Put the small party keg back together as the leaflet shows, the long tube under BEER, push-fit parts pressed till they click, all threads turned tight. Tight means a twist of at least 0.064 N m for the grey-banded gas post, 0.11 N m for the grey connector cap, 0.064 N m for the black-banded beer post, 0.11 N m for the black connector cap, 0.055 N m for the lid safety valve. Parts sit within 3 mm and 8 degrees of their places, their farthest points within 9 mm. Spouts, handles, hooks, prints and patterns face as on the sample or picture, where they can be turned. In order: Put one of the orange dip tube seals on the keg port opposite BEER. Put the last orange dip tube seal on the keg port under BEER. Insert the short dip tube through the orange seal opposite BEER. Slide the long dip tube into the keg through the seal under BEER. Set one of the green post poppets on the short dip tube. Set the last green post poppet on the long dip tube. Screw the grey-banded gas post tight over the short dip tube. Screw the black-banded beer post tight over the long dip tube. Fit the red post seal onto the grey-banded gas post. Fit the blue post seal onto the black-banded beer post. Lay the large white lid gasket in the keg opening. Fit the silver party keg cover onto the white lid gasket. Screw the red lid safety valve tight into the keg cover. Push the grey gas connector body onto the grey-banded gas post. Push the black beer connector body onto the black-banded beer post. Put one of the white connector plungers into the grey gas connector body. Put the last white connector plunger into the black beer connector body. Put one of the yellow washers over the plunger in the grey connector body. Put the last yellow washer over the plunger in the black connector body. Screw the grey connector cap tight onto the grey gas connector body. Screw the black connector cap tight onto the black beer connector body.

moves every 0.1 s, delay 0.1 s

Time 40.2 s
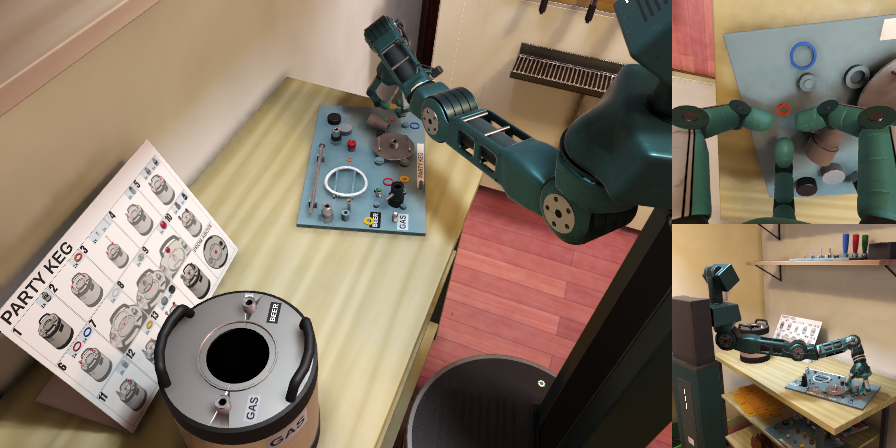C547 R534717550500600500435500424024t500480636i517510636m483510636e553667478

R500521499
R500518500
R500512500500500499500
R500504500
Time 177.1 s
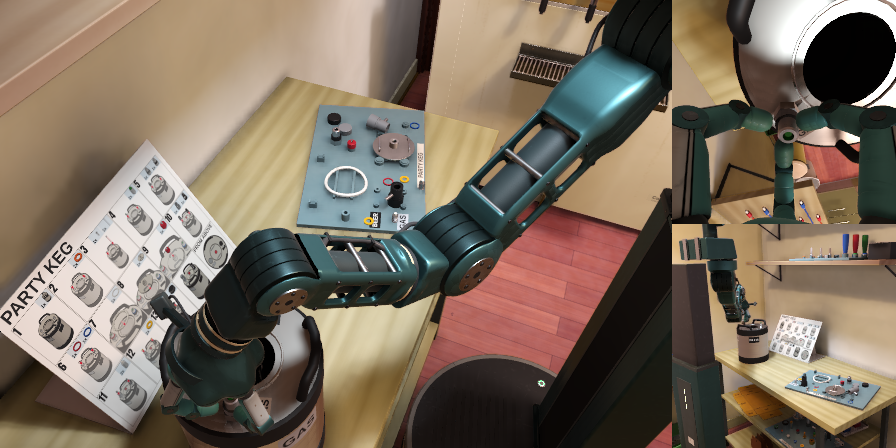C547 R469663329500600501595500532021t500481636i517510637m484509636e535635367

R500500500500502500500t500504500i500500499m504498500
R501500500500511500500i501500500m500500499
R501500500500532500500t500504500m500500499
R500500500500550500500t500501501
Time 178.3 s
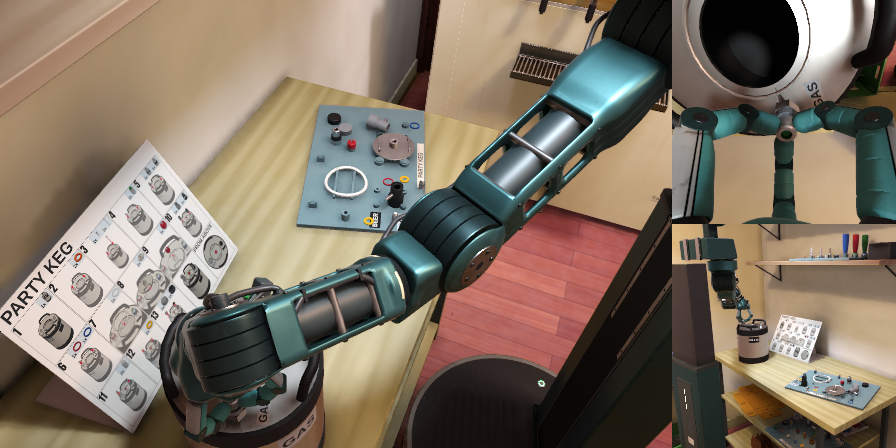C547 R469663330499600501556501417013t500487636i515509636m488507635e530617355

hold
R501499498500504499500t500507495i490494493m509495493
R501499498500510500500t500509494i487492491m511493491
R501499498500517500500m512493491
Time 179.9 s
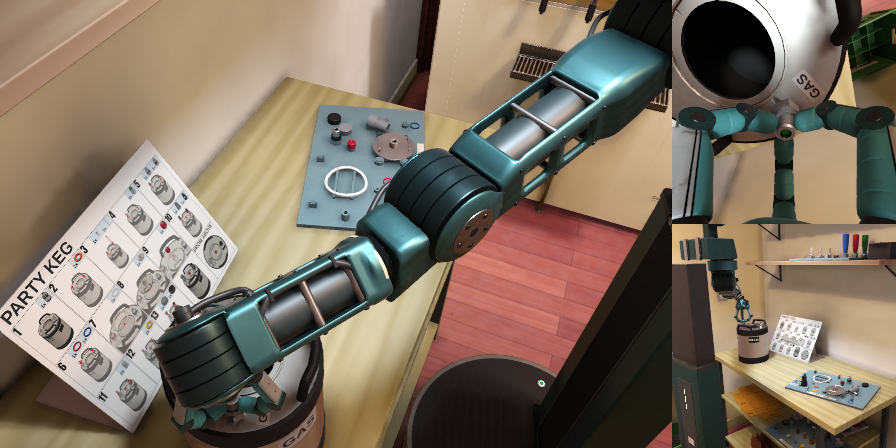C547 R469663329499600501529501404017t500484637i517510637m487507635e527607353

R501500499500469499500t500497499i503502500m496502500
R501500500500463500500t500498499i501501500
R501501500500454500500i499500500
R501501501500446500500t500499500m498501500
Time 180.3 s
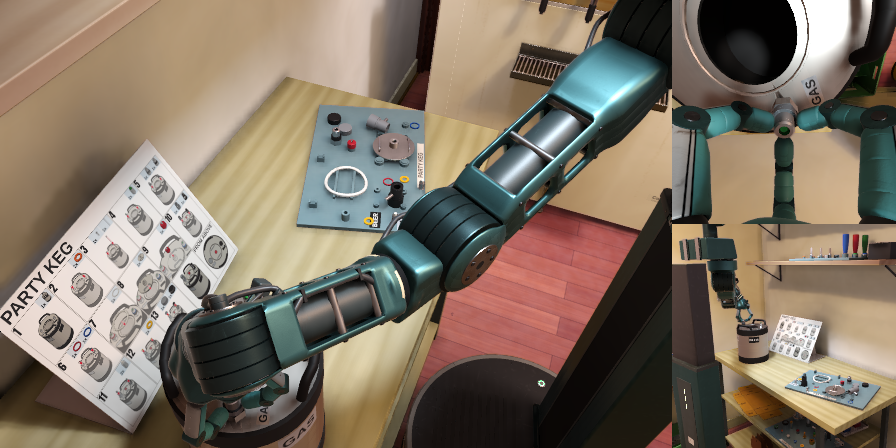C547 R469663329500600500569500428023t500481636i519511636m484509635e533623357

R500500501500443500500m499501501
R499500501500443500500t500499501m499501501
R499500501500443500500
R499500501500453500500
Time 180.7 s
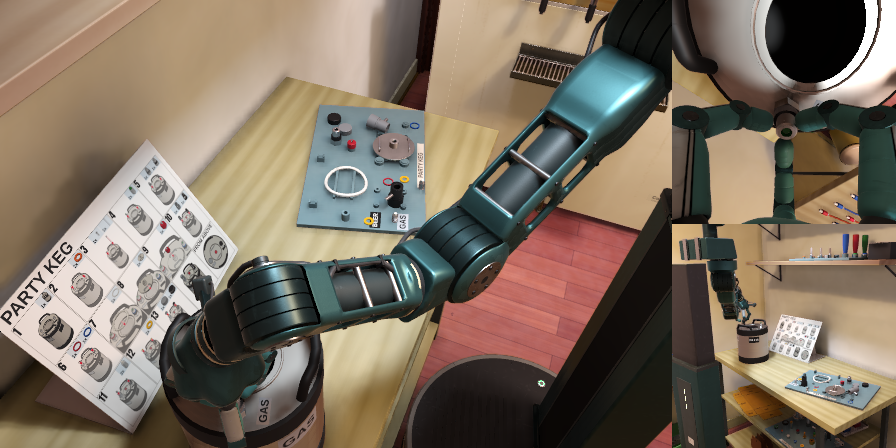C547 R469663329500600501600500499024t500480636i518510636m483510636e536634364

R499500501500474500500
hold
hold
hold
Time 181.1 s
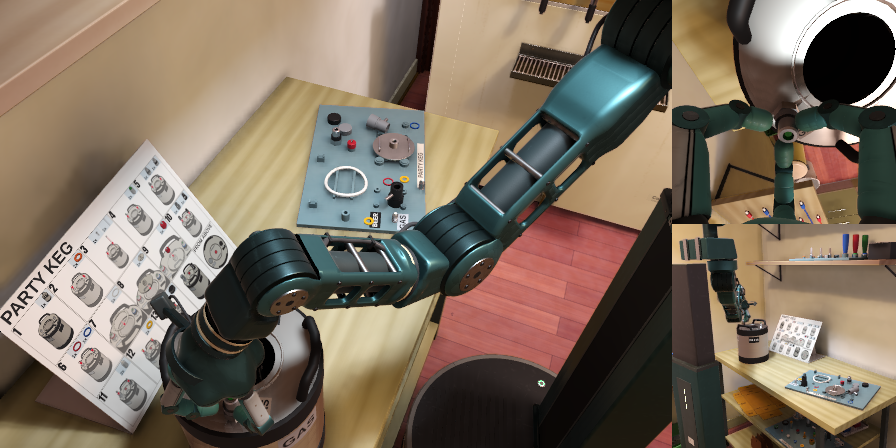C547 R469663329500600501595500532024t500480637i518510636m482510636e535635367

Rt500505500i496498500m504498500
hold
R500500500500502500500t500505500i496498500m504498500
R500500499500506500500t500504500i501500500m504498500
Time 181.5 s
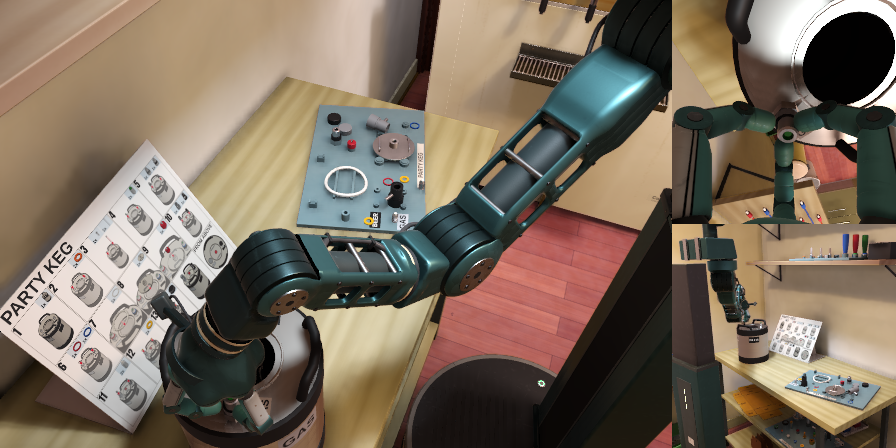C547 R469663329500600501595500531018t500484637i516509637m485509636e535635367

R501500499500525500500t500504500m500500499
R501500499500545500500t500504500
R500500499500557500500t500501498i496498498m503498498
R501500499500560500500t500503497i492495496m507496497
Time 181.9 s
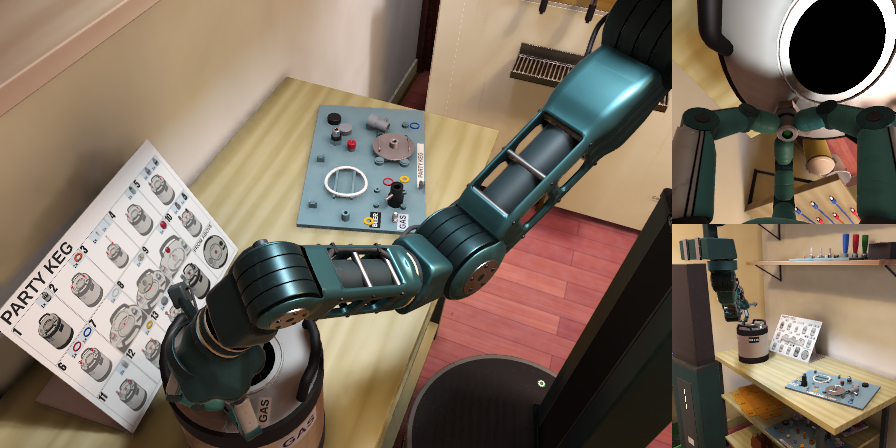C547 R469663329500600500599500489016t500487637i517510637m486508636e535631362

R502500499500561500500t500505495i489494493m510494494
R501499499501557501500i489494493
R501499499502537501500
Rt500506496
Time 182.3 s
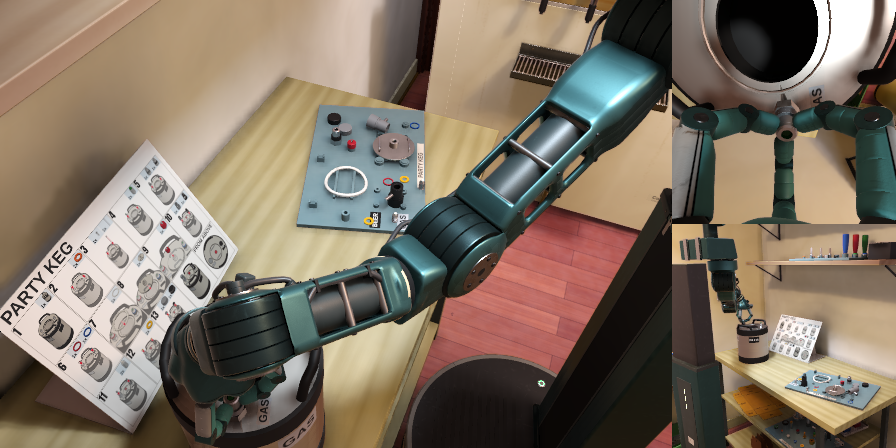C547 R469663330500600500561500421013t500487636i515509636m489507635e530618355

hold
hold
R501499498500505499500t500509493i486492490m511494491
R501499498500510499500t500510493m512493491
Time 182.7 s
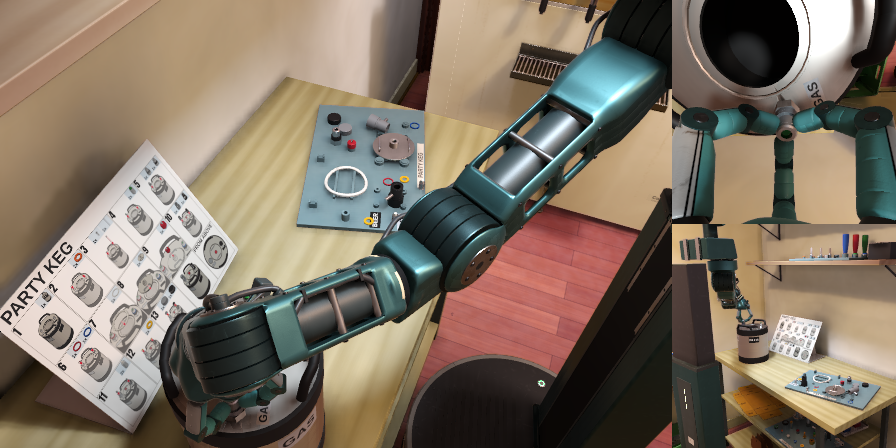C547 R469664330500600501556501417013t500487636i515509636m489507635e530616355

R501499498499517500500i485491489
R501499497499522500500m512493490
R501499497500523500500
R502499497500514500500
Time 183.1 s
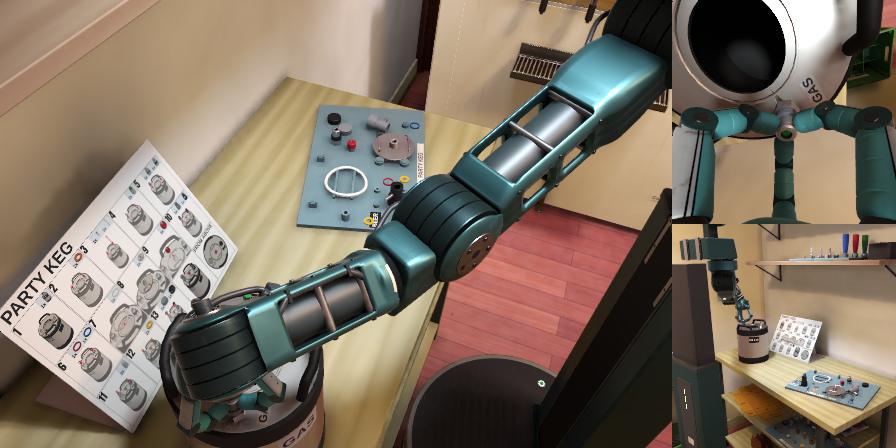C547 R469664330500600500533500406013t500487636i515509636m489507635e526604353

R502499497500505500500
hold
hold
Rt500507495i490493493m509495493
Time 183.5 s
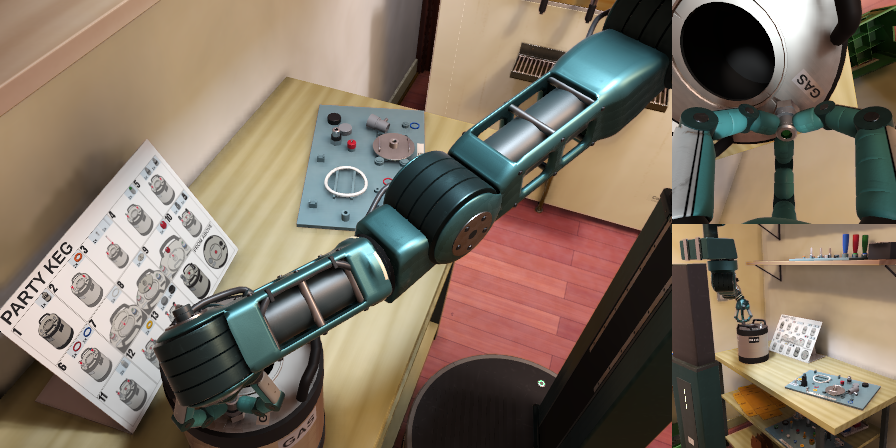C547 R469664330500600501525501403013t500487636i515509636m489507635e526602353

Rt500502498i497498498m503498498
R501499497500498500500t500499500i501500500m499500500
R501499497500495500500t500499500m499501500
R501500497500485499500t500498500i501501500m498501500
R501500498500475499500t500498499i502501500m497501500
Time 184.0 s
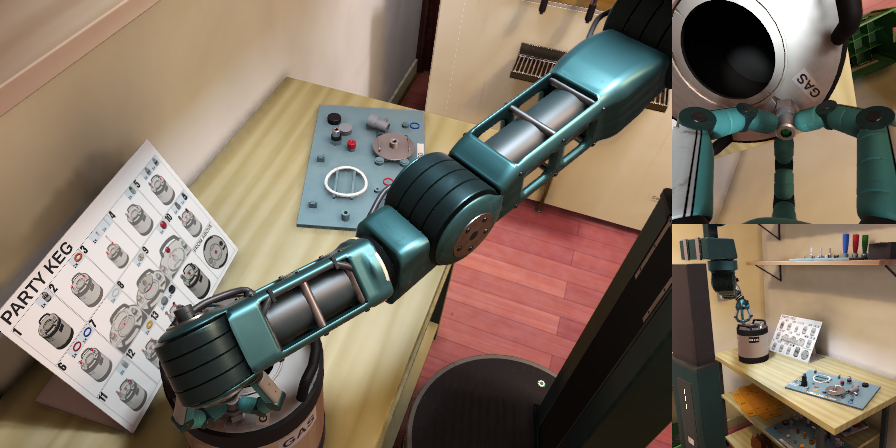C547 R469663329499600501529501404016t500484637i517510637m488507635e527606353

R501500499500470499500t500496499i504502500m495503500
R501500500500465500500t500496499i502501500m496503501
R501500500499456500500t500496499i500500499
R501501500500447500500t500499500i499499500m498501501
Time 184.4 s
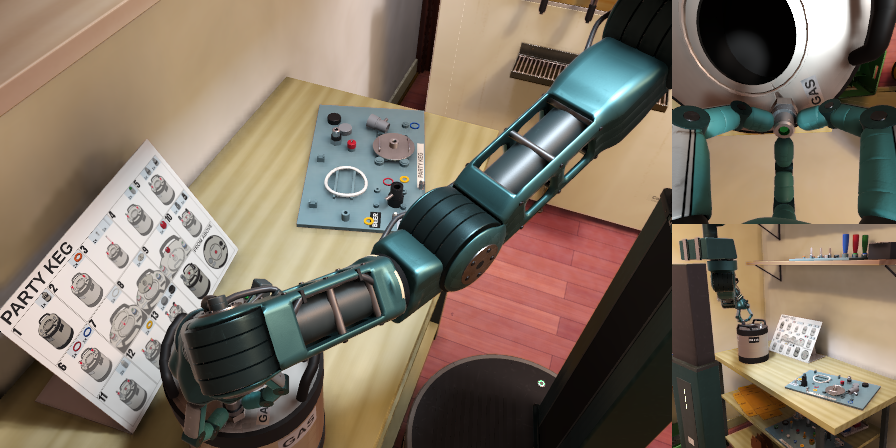C547 R469663329500600501568500427025t500479636i519511637m483510636e532623357

R500500501500443500500
R500500501500443500500
R499500502500443500500
R499500501500451500500
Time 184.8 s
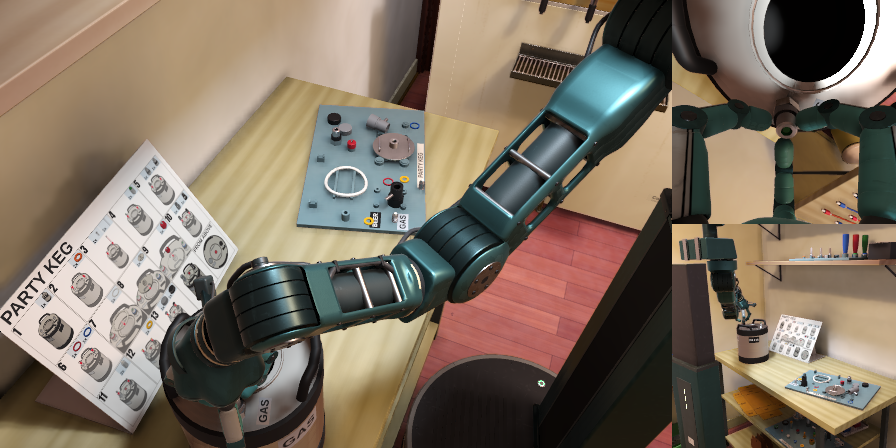C547 R470663329500600500600500497026t500479636i518511637m482510636e536634364

R499500501500472500500
R500500500
R500500500500499500500
hold
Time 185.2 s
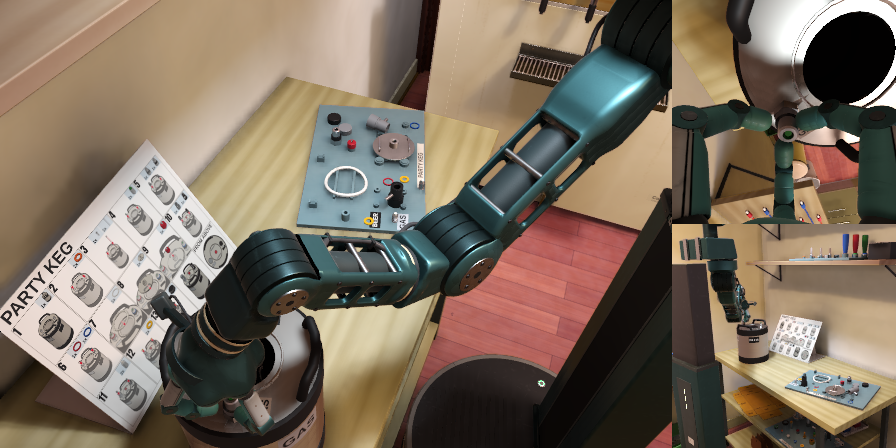C547 R469663329500600501595500532026t500479636i518510637m482510636e535635367

hold
Rt500505500i496498500m504498500
R500500500500501499500i495497500
R501500500500502500500t500505500m504497500
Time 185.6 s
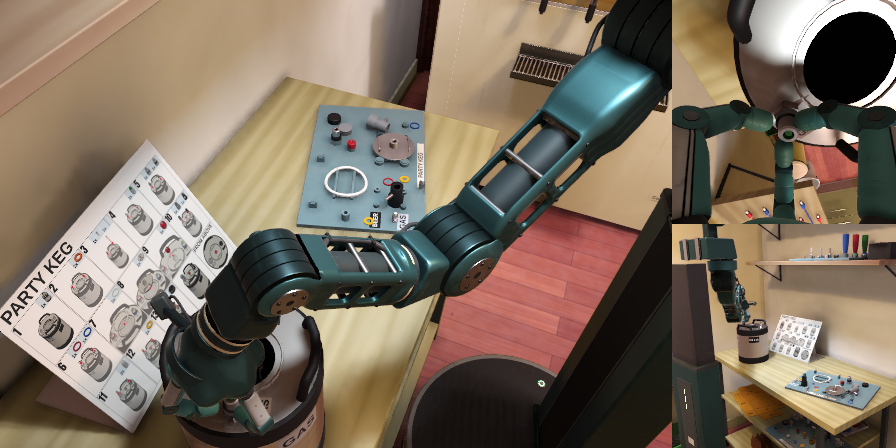C547 R469663329500600501595500531020t500482636i516509637m484509637e535635367

R501500500500506500500t500504500i500500499m504497500
R501500499500525500500t500504500m504497500
R500500499500546500500t500504500m500500499
R500500499500557500500t500500499i497498498m502499498
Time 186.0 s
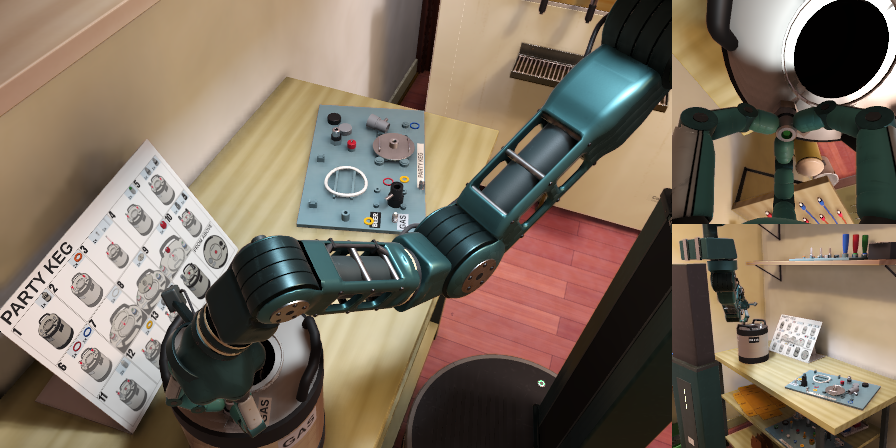C547 R469663329501600500600500499015t500486637i517510637m487507637e535633364

R500500499500560500500t500502497i492495496m505497496
R501500499501560500500t500505496i489494494m509495494
R500499498501556501500t500506496i489494493m509495494
R500499498501537501500
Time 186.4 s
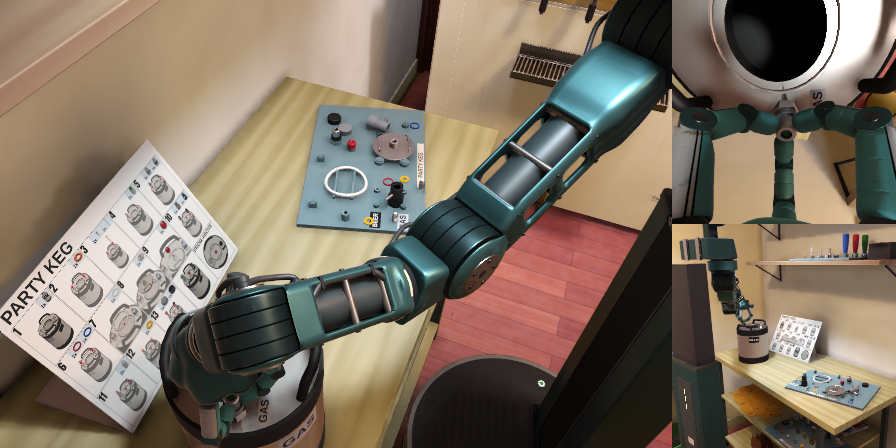C547 R469664329501600500567499426013t500486636i515509636m489507635e531620356

Ri490494494
hold
hold
hold
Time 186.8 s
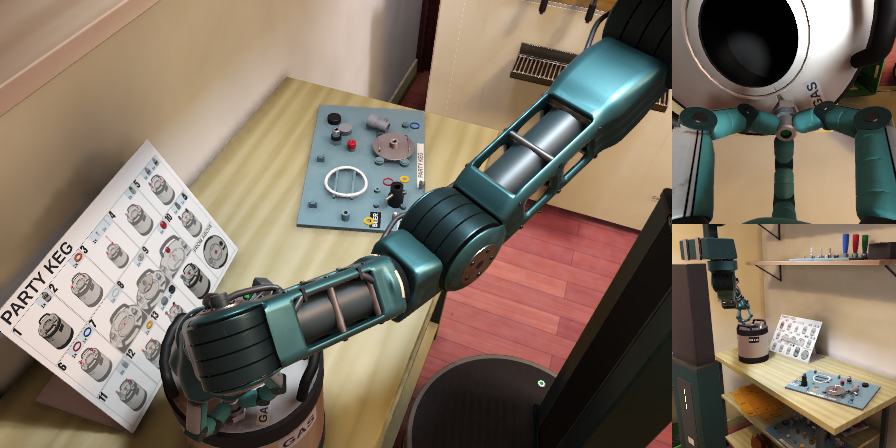C547 R469663330500600500556500417013t500486636i515509636m489507636e530617355

R501499498500505500500t500509494i487492490m511493491
R501499498500510500500t500509493i486491489m512493490
R500499498500516500500
R500499497500521500500
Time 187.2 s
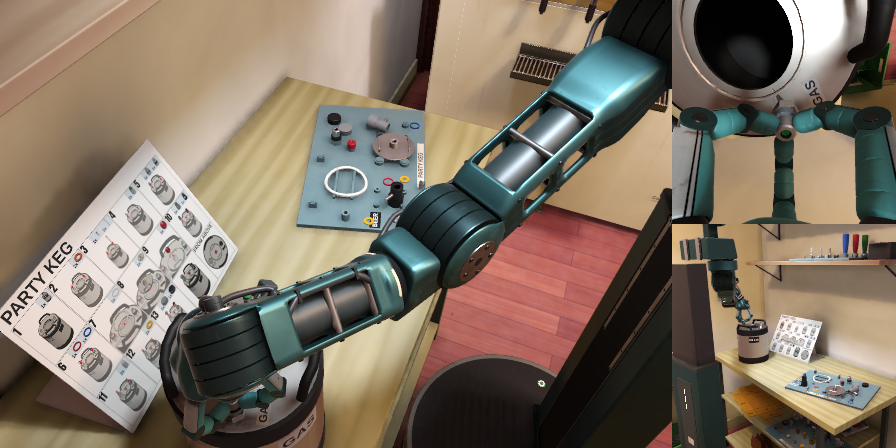C547 R469664330500600500545500411013t500486636i515509636m489507636e529613354

R500499497500522500500
R501499497500515500500
hold
R501499497
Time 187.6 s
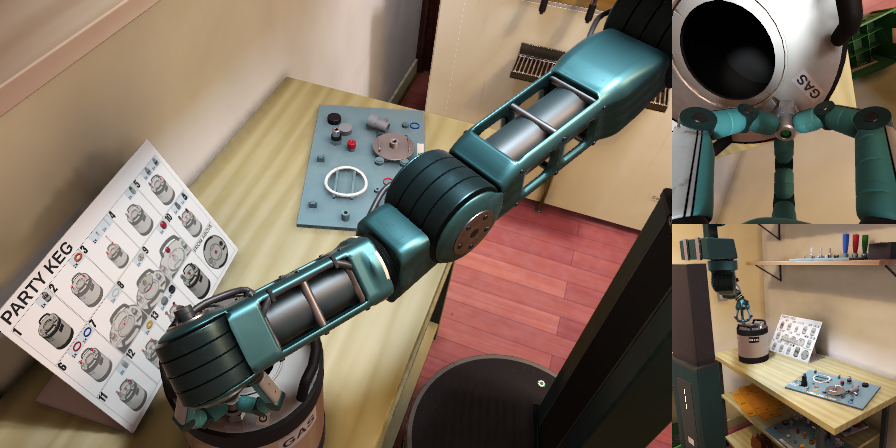C547 R469664330500600501525501403013t500486636i515509636m489507635e526602352

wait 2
Rt500508495i488493492m510494492
Rt500503498i495497497m504498497
R501499497500498500500t500499500i500500501m499500500
R501499497500495500500i501501500
R500500497499486499500t500498500i502501500m498501500
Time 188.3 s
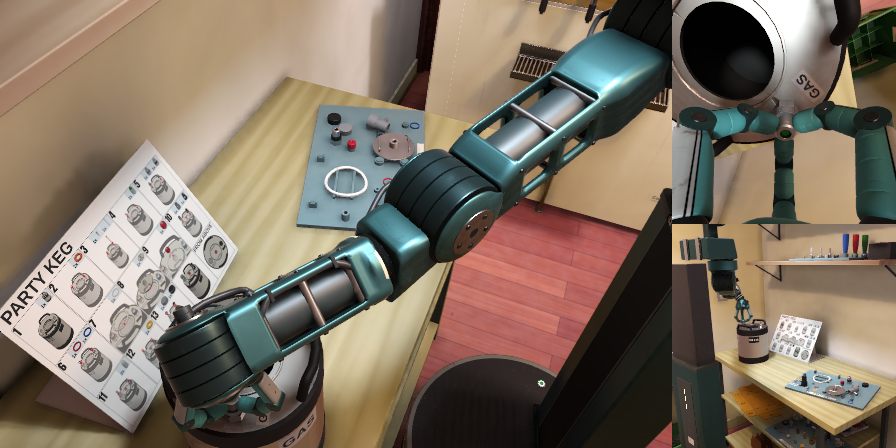C547 R469663330499600501526501404015t500485636i516509637m488507636e526604352

R500500498499476499500t500498499i502501499m498501500
R501500499500471500500t500497499i503502500m496502500
R501500500500467500500i502501500
R501500500500457500500t500498499i501500500
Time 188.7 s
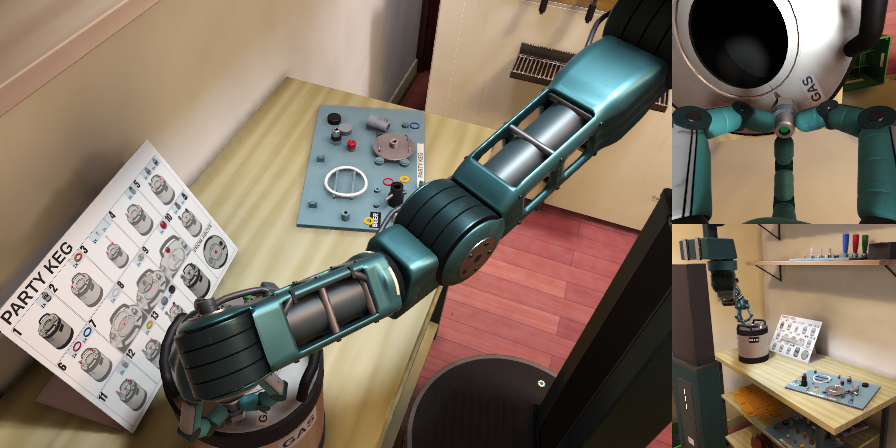C547 R469663329500600500556500417022t500481636i518511637m485509636e531618355

R500501501500448500500t500499500m498501500
R500501501500444500500
R500500501500443500500m498501501
R500500501500443500500
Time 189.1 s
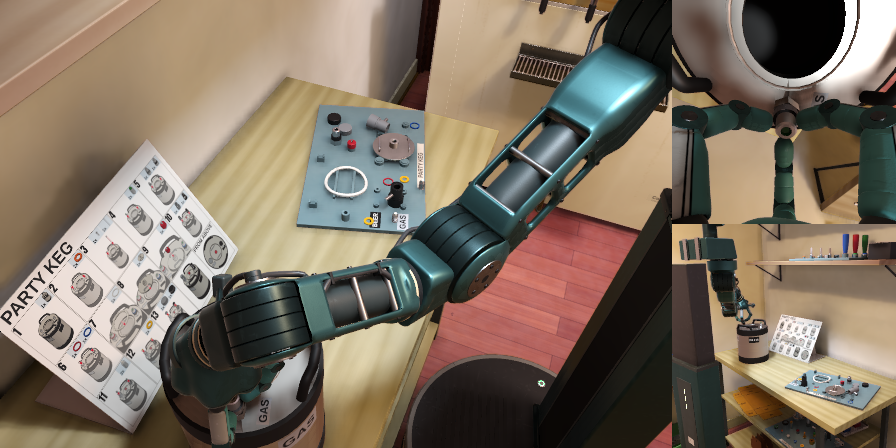C547 R469663329500600500597500475025t500479636i519511637m483510636e535632362

R500500501500449500500
R499499501500469500500
hold
hold
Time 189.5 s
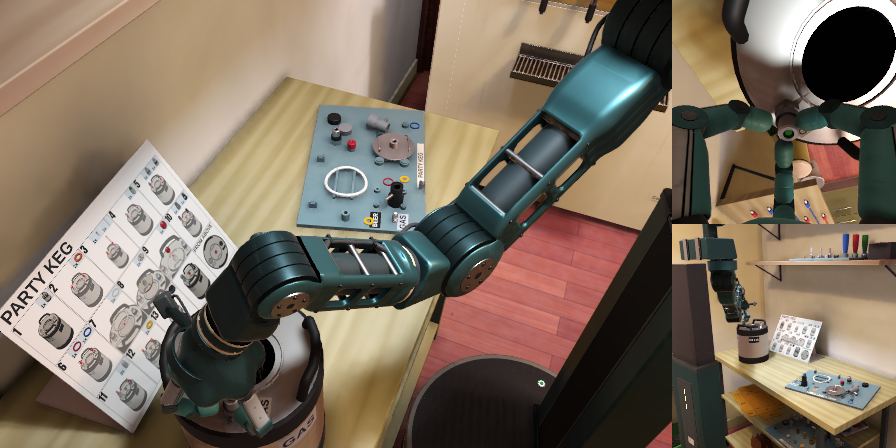C547 R469663329500600501595500532025t500479636i519511637m482510637e535635367

hold
Rt500504501i496498500m504498500
R500500500500501500500t500505501
R500500500500502500500i496497500m505497500
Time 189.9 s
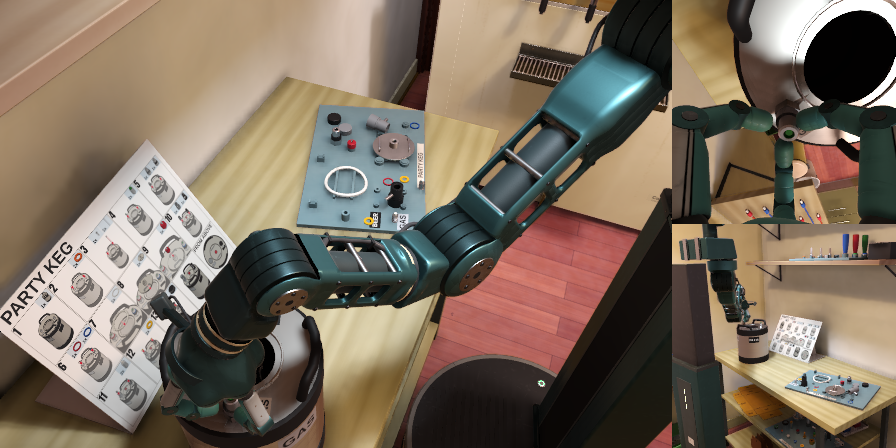C547 R469663329500600500595500532022t500482637i517510637m484509637e535635367

R500500500500506500500t500504500i500500499m505497500
R501500500500525500500t500504500m505497500
R501501499500545500500t500504499m500500499
R500501499501557500500t500500499i499499500m502499499
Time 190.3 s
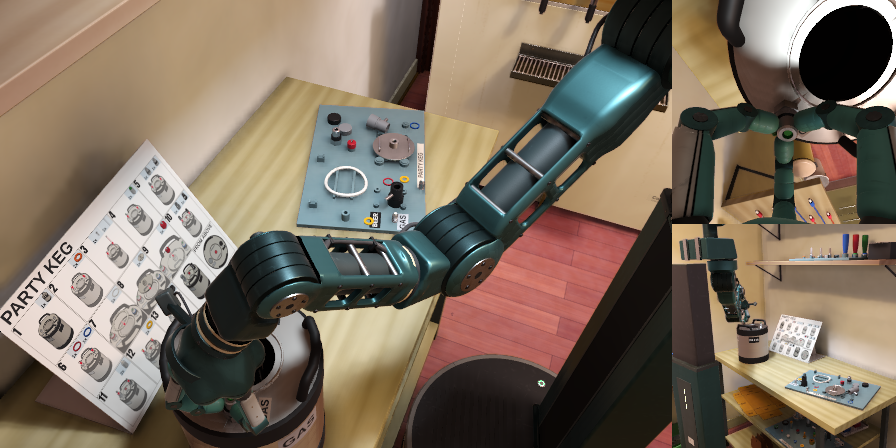C547 R469663329500600500600500509015t500486637i517510636m488507638e536633364

R500500499501560500500t500502497i495497497m505497496
R501500499501560500500t500505496i491495495m508495494
R501500499501556501500t500507495i490494493m509495493
R501499500501537501500m508495494
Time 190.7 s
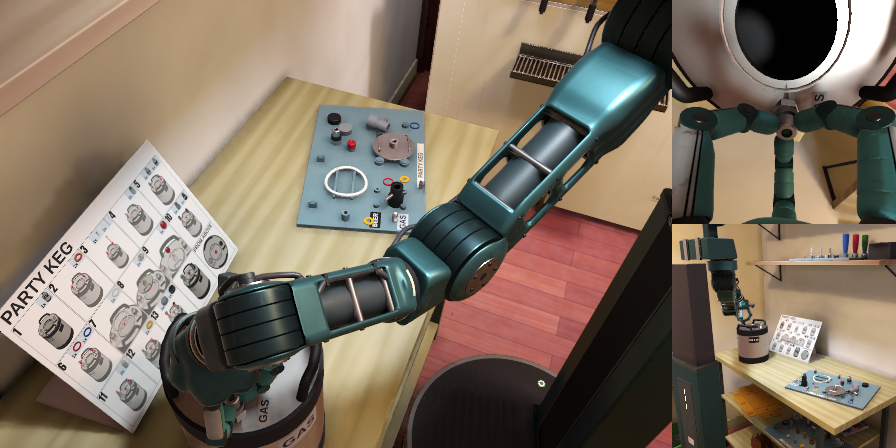C547 R469664329501600500574500432013t500486636i516509636m489506636e531620356

R501499499t500507496
hold
hold
hold
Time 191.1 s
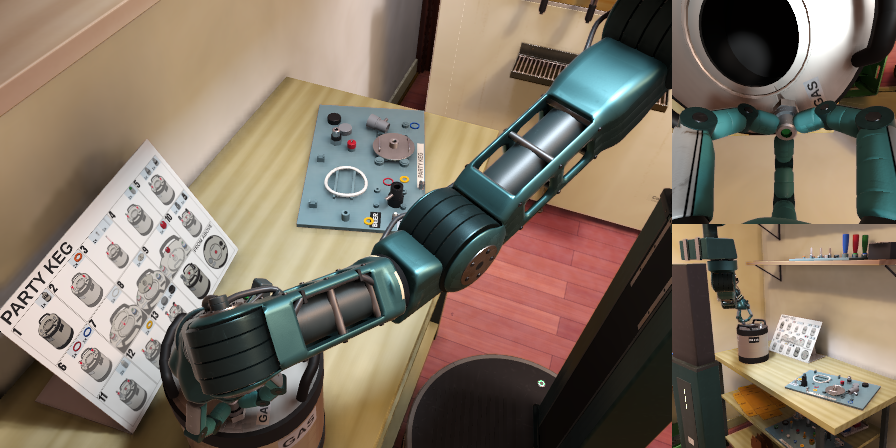C547 R469663329500600501556501417013t500486636i516509636m489506636e530617355

R501499499500505500500t500508494i489493493m510494493
R501499499500510500500t500510493i487492491m512493491
R501499498499516499500i486491490m512493490
R501499498499520499500t500511493i486491490
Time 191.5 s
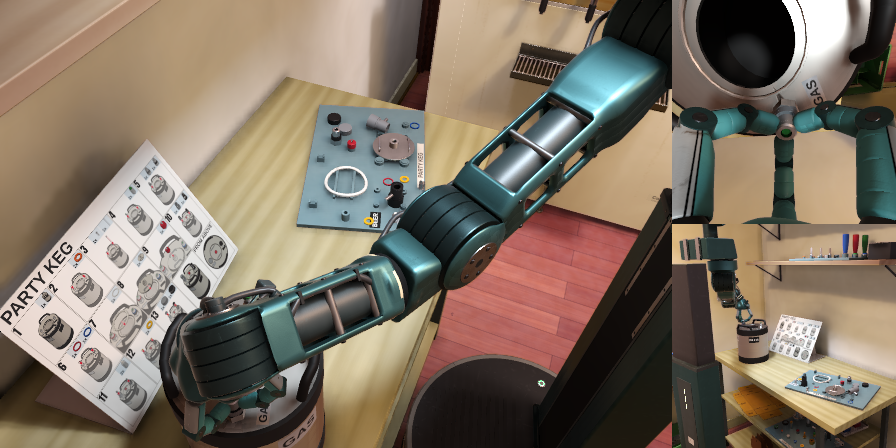C547 R469663329499600501548501412013t500486636i516509636m490506636e529613354

R501499498500522500500i486491490
R501499498500516500500
hold
hold
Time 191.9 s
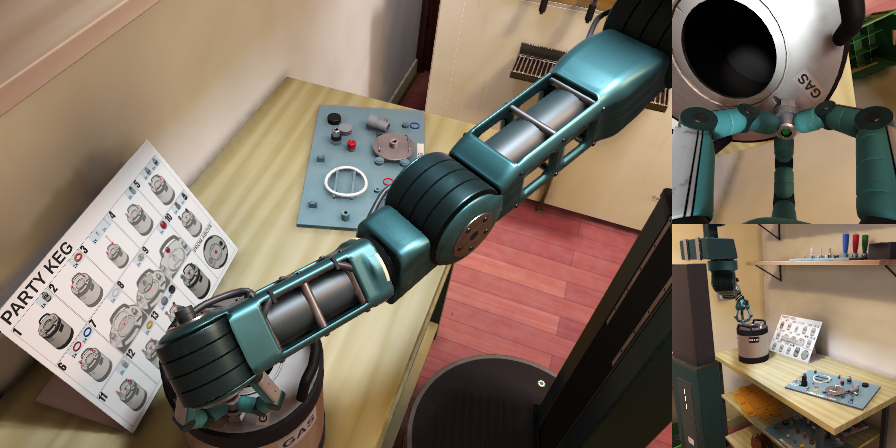C547 R469663330500600501525501403013t500486636i516509636m490506636e525601352

hold
Rt500506496i492495495m507496495
R502499497500498499500t500501500i499499500m501499500
Rt500499500i501500500m499500500
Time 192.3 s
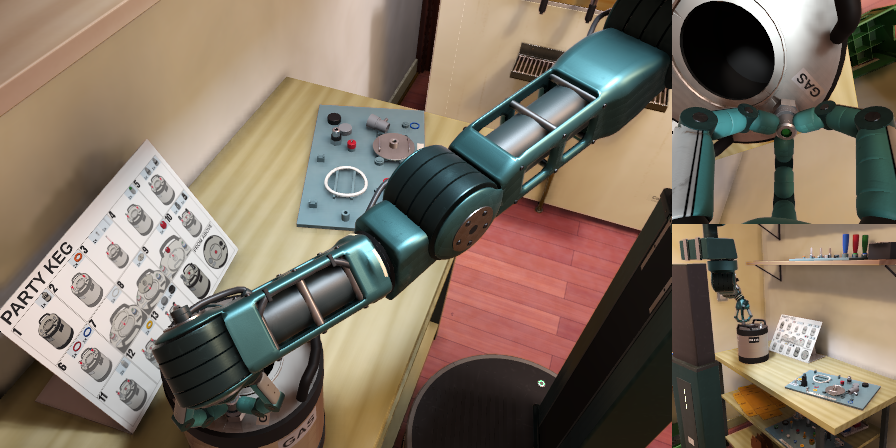C547 R469663330500600501524501403013t500486636i516509636m490506636e525600352

R501500497499495500500t500498500i501501500m498501500
R501500498499486500500t500498499i502501499m498501499
R501501499500476499500t500498499i502501500m497502500
R501500500500471499500t500496499i503502500m494503500
